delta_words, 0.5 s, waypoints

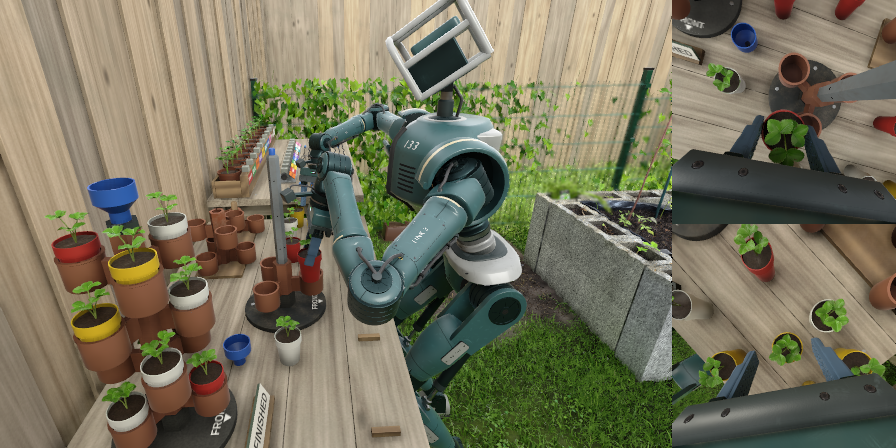R -87 483 1234, -14 95 -28, -89 1 46, 74. L -71 426 778, -30 95 -4, -12 0 99, 55. Base. Camera 611, -1 41 91, 100 2 0

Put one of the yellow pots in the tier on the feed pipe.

R up 1 tipaway 0 L left 1 down 7 away 55 ccw 10 close 2 B500500500
